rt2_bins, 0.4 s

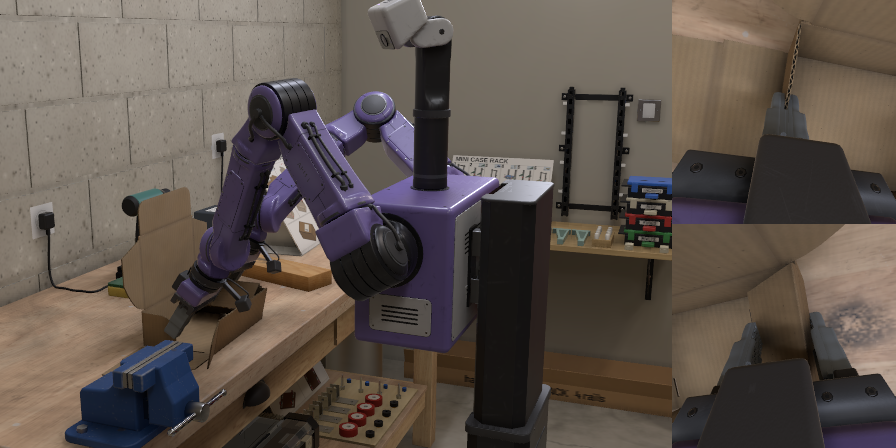R 554 -99 940, 51 14 -85, 6 -99 -13, 51. L 527 110 925, 56 5 -83, 8 -100 0, 2. Base. Camera -399 1443 1487, 39 -90 -22, -92 -40 0

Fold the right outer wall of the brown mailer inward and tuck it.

0 130 131 144 136 123 128 146 129 129 129 129 127 128 255 128 128 128
